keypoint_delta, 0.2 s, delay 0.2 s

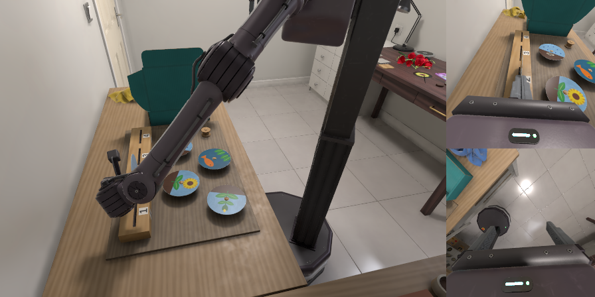R 163 237 1448, 0 100 0, 39 0 92, 110. L -268 530 559, -18 49 85, 98 0 21, 0. Base. Camera 637, 0 60 80, 100 0 0

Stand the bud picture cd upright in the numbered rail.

R500500500500500500500500500 L500500500519500504481500496 B500500500
